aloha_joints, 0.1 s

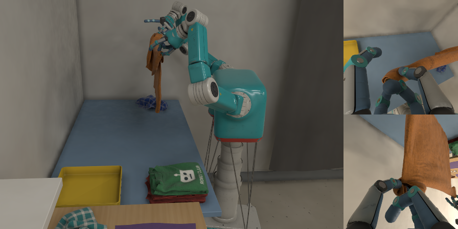R joints 106 56 -27 87 96 -98 -36, 467 -150 541, 52 55 -65, -34 84 43, 4, tips 0 -7 122, -17 0 79, 0 10 123, -98 0 106. L joints 102 79 -23 102 101 -103 -168, 403 284 537, 69 -32 -65, 39 -59 71, 0, tips 0 4 121, 51 0 124, 0 -9 124, 17 0 79. Torso joints 354. Base. Camera 262 1585 786, 6 -92 -38, -100 -8 4
[1.782, 1.373, -0.407, 1.787, 1.767, -1.803, -2.938, 0.00, 0.000, 0.004, 0.121, 0.051, 0.000, 0.124, 0.000, -0.009, 0.124, 0.017, 0.000, 0.079, 1.852, 0.970, -0.480, 1.524, 1.674, -1.704, -0.631, 0.03, 0.000, -0.007, 0.122, -0.017, 0.000, 0.079, 0.000, 0.010, 0.123, -0.098, 0.000, 0.106, 0.354, 0.000, 0.000, 0.000]

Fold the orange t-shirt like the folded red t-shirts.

[1.697, 1.415, -0.383, 1.867, 1.774, -1.757, -2.887, 0.00, 0.000, 0.002, 0.120, 0.048, 0.000, 0.123, 0.000, -0.001, 0.119, 0.017, 0.000, 0.080, 1.787, 0.985, -0.472, 1.611, 1.666, -1.674, -0.583, 0.00, 0.000, 0.000, 0.118, -0.017, 0.000, 0.080, 0.000, 0.001, 0.119, -0.098, 0.000, 0.106, 0.354, 0.000, 0.000, 0.000]
